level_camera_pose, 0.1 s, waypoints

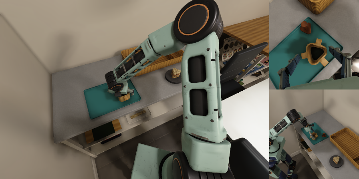R -83 636 451, 3 91 41, 100 1 -8, 118. Camera 695, 0 80 60, 100 0 0
R479659363503591541600501492118

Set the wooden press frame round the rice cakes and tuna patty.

R479660363503591542600501493118
